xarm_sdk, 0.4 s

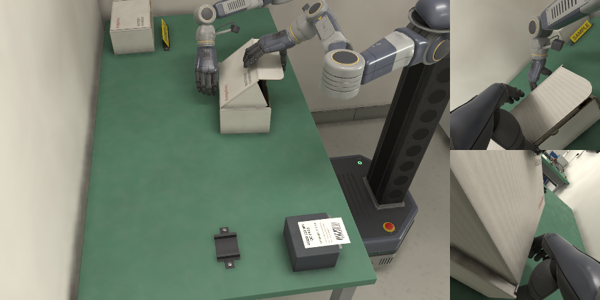R 620 -105 52, 0 0 -100, 8 100 0, 60, tips 15 10 124, 21 85 126, 4 85 125, -12 85 122, -27 87 109. L 456 -7 194, 18 -4 -98, -95 23 -19, 96, tips 15 13 122, 21 -106 124, 4 -106 125, -13 -107 122, -28 -104 102. Base. Camera 719 1130 1019, -8 -69 -72, -99 13 -1
right.set_servo_cartesian([619.8, -105.1, 52.5, -179.9, 0.1, 175.2])
right.set_gripper_position(534)
right.move_thumb(14.6, 9.5, 124.3)
right.move_index(20.5, 85.0, 125.8)
right.move_middle(4.3, 84.8, 125.5)
right.move_ring(-12.4, 85.1, 121.7)
right.move_little(-27.4, 87.2, 108.8)
left.set_servo_cartesian([456.3, -6.7, 194.2, -169.3, 0.1, -103.7])
left.set_gripper_position(850)
left.move_thumb(15.3, 12.6, 122.4)
left.move_index(20.6, -106.2, 124.0)
left.move_middle(3.6, -106.5, 124.8)
left.move_ring(-12.7, -106.6, 121.7)
left.move_little(-28.1, -104.2, 102.3)
base.move(0.0, 0.0, 0.0)

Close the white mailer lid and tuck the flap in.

right.set_servo_cartesian([619.8, -105.2, 52.2, -180.0, 0.1, 175.2])
right.set_gripper_position(533)
right.move_thumb(14.7, 9.2, 124.3)
right.move_index(20.6, 84.9, 125.8)
right.move_middle(4.3, 84.6, 125.5)
right.move_little(-27.5, 87.8, 109.4)
left.set_servo_cartesian([458.7, -7.2, 196.9, -170.5, 0.1, -103.8])
left.move_thumb(15.3, 10.4, 122.9)
left.move_index(20.5, -106.1, 124.1)
left.move_middle(3.6, -106.4, 124.9)
left.move_ring(-12.8, -106.7, 121.6)
left.move_little(-28.2, -104.3, 102.4)
